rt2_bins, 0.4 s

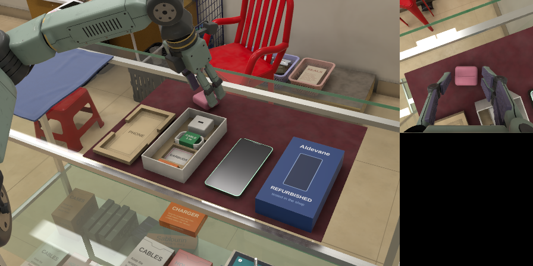R 761 -111 951, 30 -11 -95, -35 -94 0, 64. Camera 29 -542 1498, 67 41 -62, 48 -87 -6

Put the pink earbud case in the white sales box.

0 128 129 123 128 128 128 118
